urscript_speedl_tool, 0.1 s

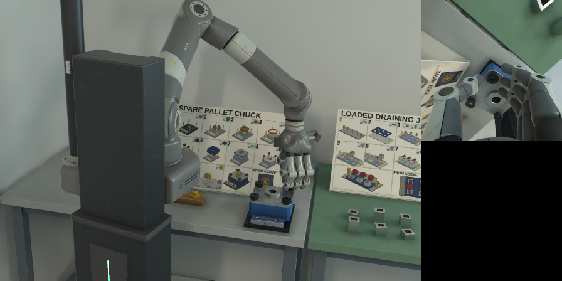R 279 718 1634, 1 100 -3, 36 -3 -93, 34, tips 0 -29 176, 30 27 178, 0 28 178, -30 27 178. Base. Camera 1575, 1 34 94, 100 -3 0

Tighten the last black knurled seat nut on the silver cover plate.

speedl(in_tool([-0.007, 0.001, -0.003, -0.01, 0.07, -2.13]), a=5)
rq_move(197)
set_thumb([0.000, 0.000, 0.000])
set_index([0.000, 0.000, 0.000])
set_middle([0.000, 0.000, 0.000])
set_ring([0.000, 0.000, 0.000])
set_base([0.000, 0.000, 0.00])
